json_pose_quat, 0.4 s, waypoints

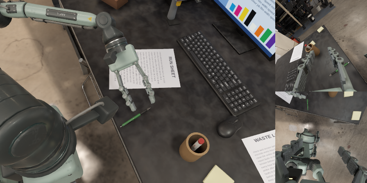R 439 -198 352, 0 0 -100, 0 -100 0, 116. L 648 -56 192, 7 -84 -53, -92 15 -36, 49. Camera 497 -293 736, 25 43 -87, 90 -43 4
{"right": {"position": [0.439, -0.198, 0.352], "rotation": [0.000, -1.000, 0.000, 0.000], "gripper": 0.116}, "left": {"position": [0.648, -0.056, 0.192], "rotation": [0.243, 0.501, -0.717, 0.419], "gripper": 0.049}}

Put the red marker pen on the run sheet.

{"right": {"position": [0.439, -0.197, 0.352]}, "left": {"position": [0.695, -0.114, 0.157], "rotation": [0.289, 0.601, -0.547, 0.506]}}
